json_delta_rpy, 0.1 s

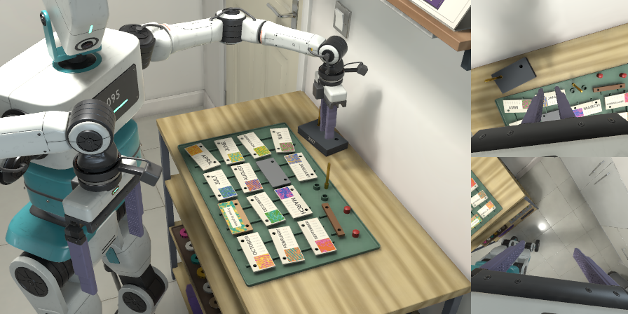R 371 -347 405, 0 0 -100, 0 -100 0, 128. L 490 516 138, 3 2 -100, 61 -79 0, 29. Base. Camera 837 -898 1149, -32 72 -61, 91 41 0

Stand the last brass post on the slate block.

{"left": {"position": {"x": 9.2, "y": -21.8, "z": -3.3}, "rotation": {"roll": 0.0, "pitch": 0.0, "yaw": -3.8}}}
